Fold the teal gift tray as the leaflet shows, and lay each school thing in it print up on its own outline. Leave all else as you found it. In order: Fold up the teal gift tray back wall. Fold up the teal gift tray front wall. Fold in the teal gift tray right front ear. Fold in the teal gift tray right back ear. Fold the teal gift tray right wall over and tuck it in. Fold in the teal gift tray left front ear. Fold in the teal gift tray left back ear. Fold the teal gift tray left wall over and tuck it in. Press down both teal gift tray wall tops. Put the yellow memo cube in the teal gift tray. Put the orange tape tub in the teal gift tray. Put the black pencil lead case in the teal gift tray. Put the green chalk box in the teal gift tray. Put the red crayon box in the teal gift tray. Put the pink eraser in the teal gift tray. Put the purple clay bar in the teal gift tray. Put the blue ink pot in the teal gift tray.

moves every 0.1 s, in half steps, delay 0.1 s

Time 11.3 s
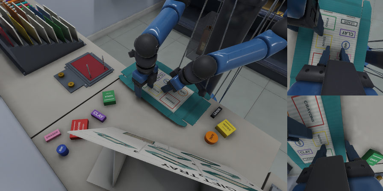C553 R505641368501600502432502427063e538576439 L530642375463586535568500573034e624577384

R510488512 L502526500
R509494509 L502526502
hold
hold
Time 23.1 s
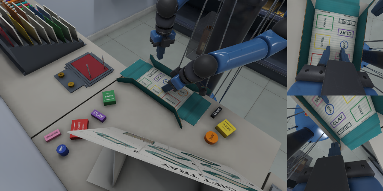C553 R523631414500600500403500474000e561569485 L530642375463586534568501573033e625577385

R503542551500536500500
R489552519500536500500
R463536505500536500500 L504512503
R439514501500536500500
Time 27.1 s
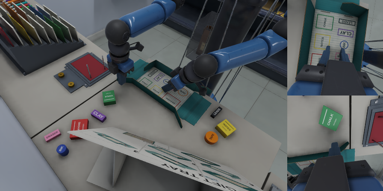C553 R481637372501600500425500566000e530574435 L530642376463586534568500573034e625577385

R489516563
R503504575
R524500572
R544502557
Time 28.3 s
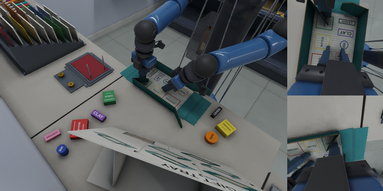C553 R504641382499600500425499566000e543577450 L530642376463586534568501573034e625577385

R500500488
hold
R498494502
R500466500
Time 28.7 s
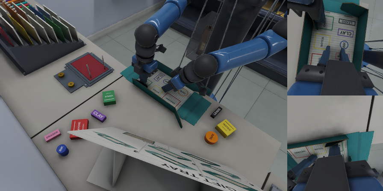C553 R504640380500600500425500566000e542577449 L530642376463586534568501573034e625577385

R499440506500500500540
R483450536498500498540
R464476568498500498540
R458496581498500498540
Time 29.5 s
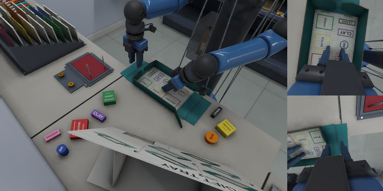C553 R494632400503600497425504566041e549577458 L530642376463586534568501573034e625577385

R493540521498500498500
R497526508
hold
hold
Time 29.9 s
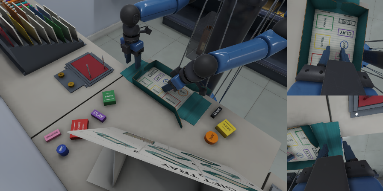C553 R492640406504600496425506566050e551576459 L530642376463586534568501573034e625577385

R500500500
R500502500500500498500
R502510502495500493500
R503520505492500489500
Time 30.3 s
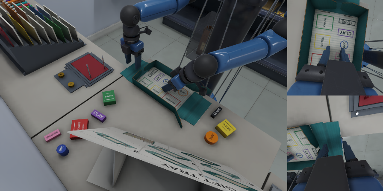C553 R492640406507600494425509566050e551576458 L530642376463586534568501573034e625577385

R503524505491500491500
R502520500493500493500
R503512496497500495500
R503504494
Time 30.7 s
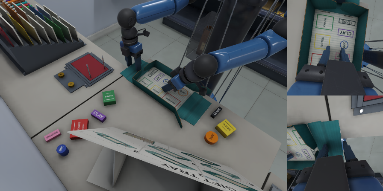C553 R493645407512599489426516565050e551577458 L530642376463586534568501573034e625577385

R505500493
R505500495
R505494495
R505488495
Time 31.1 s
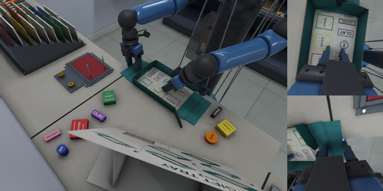C553 R494645406512599489426516565051e551577458 L530642376463586534568501573034e625577385

R505484495
R507480493500500500500
R509476491502500502500
R512474490502500502500
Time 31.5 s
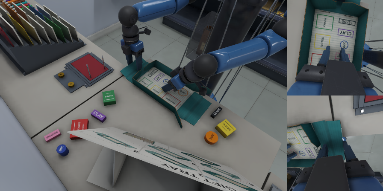C553 R494640405511599490426515565051e552576458 L530642376463586534568501573034e625577385

R512472486504500503500
R513472482503500505500
R513474480503500505500
R517474480503500505500
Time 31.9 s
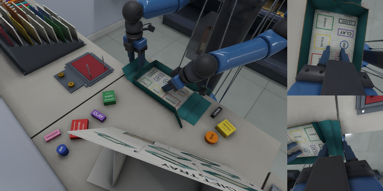C553 R497634403507600493425510566050e552576459 L530642376463586534568501573034e625577385

R519474480504498503500
R521478481502500502500
R521482479
R521486481
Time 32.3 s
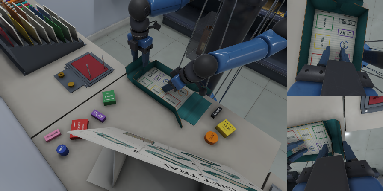C553 R501628398504600496425506566050e551576461 L530642376463586534568501573034e625577385

R512492488
hold
hold
R472500524502500500460
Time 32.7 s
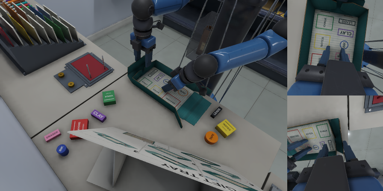C553 R503627397504600496425506566050e550576461 L530642376463586534568501573034e625577385

R447502547504500503460
R440510552503500505460
R442520550505500505500
R449536543505500505500
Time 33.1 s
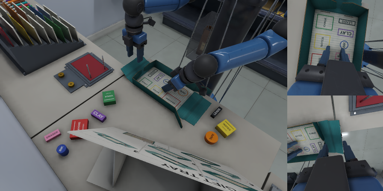C553 R491629407502600498425503566034e551576459 L530642376463586534568501573034e625577385

R461550531503500505466
R480552515
R496546501502500502500
R507522493
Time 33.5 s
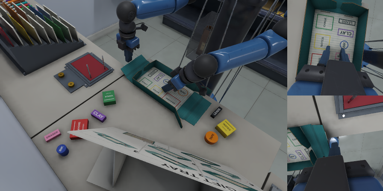C553 R486640411501600500425501566000e551577458 L530642376463586534568501573034e625577385

R514494488
R518474484
R519464482
R521464481
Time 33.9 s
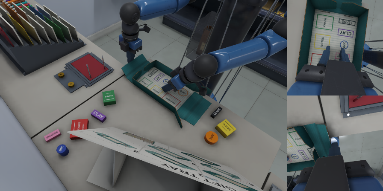C553 R490636408500600500425500566000e552576459 L530642376463586534568501573034e625577385

R523466479
R523472479
R521478479
R523484479
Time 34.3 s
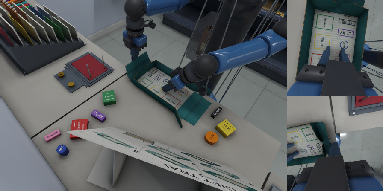C553 R495630404500600500425500566000e551576460 L530642376463586534568501573034e625577385

R523490477
R523496477
R523500477
R514502486
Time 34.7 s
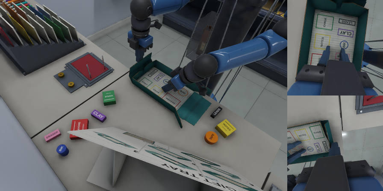C553 R501628399500600500425500566000e550576461 L530642376463586534568501573034e625577385

hold
hold
hold
hold
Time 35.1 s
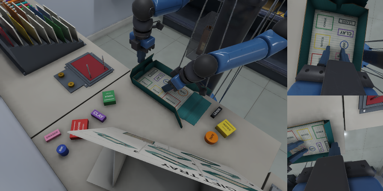C553 R501628399500600500425500566000e550576461 L530642376463586534568501573034e625577385

R505502495500500500540
R512504490500500500540
R512506490500500500540
R507506493500500500540
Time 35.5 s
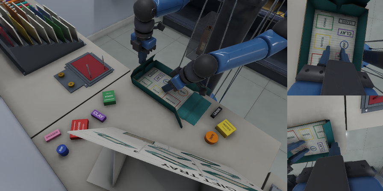C553 R503628397500600500425500566000e550576461 L530642376463586534568501573034e625577385

R507510493500500500540
R507516491500500500531
R507518491
R507518491
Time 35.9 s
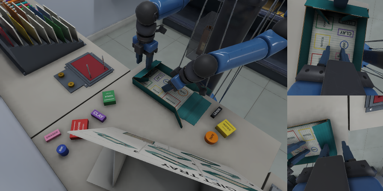C553 R504631396500600500425500566046e550576461 L530642376463586534568501573034e625577385

R505514493
R503508496
R500506498
R498508500
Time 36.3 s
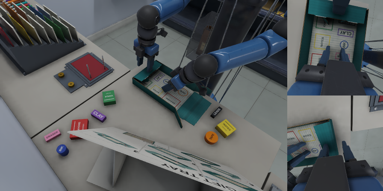C553 R505633395500600500425500566046e550576461 L530642376463586534568501573034e625577385

R498516500502500500500
R498528500504500503492
R498540502505500507500
R496552501509500509492
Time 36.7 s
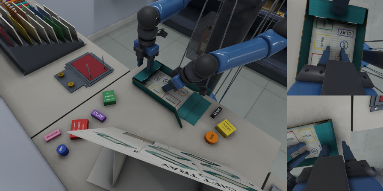C553 R505634395498600500425499566040e549576461 L530642376462586534568501573033e625577385

R493556503511500510492
R491560505511500510500
R492504497500500498500 L492504497500500498500
R490506497
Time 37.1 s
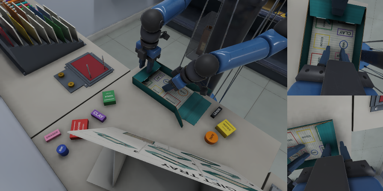C553 R506634394498600502425497566032e549577461 L531642376462586534568501573035e625577385

R491508495502500502500
R498502500
hold
hold
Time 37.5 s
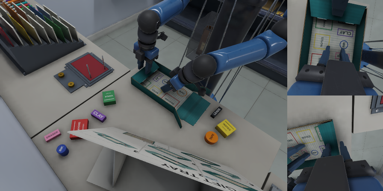C553 R505635394497600502425496566032e548577460 L529642375462586534568501573034e624577384

hold
hold
hold
hold
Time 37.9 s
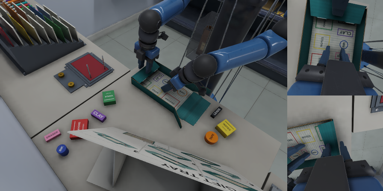C553 R505635394497600503425496566032e549577461 L529642375462586534568501573034e624577385

hold
R505496497498498500500
R509494493
R507498495498498498500
R502502498
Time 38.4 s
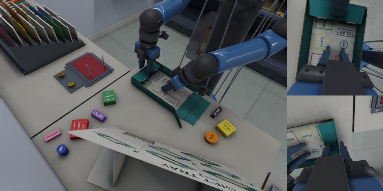C553 R506634393497600502424497565032e549576461 L529642375462586534568501573034e624577385

R500508500500500500500
R500514500500500500497
R500516500
R498514500
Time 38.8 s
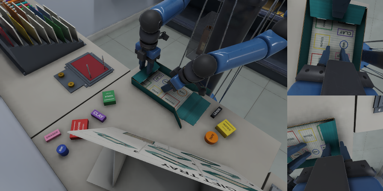C553 R506636393498600501424497565032e549576461 L529642375462586534568501573034e624577385

R498510500
hold
hold
hold
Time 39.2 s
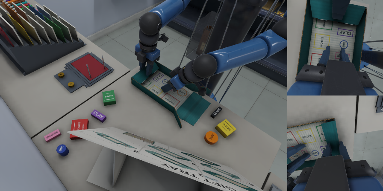C553 R506637393498600501424498565029e549576461 L529642375462586534568501573034e624577385

hold
hold
R495512503503500505495
R491520507505500507492
R489522507507500507500
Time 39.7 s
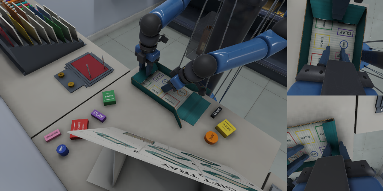C553 R506639394496600503424495565023e548576461 L529642375462586534568501573034e624577385

R489522507507500509492
R491514507
R491516507503500505492
R491522507
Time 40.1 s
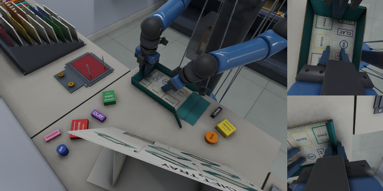C553 R505640394493600505424491565018e548576460 L530642375462586534568502573034e624577385

R491528507502500502492
R491534507
R491540507
hold
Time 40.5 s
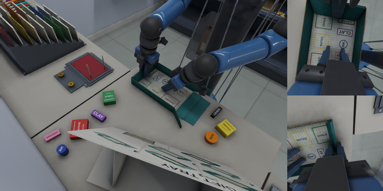C553 R505640394493600505424492565017e548576460 L530642376462586533568502573034e624577385

hold
R491530507
R491522507503500505510
R493520507
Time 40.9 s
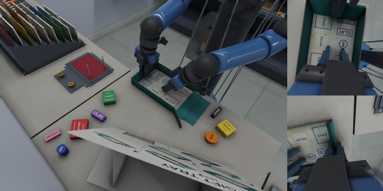C553 R505640394493600505424492565017e548577460 L530642376462586534568501573034e624577385

hold
hold
R494504501
R498484500498500498500
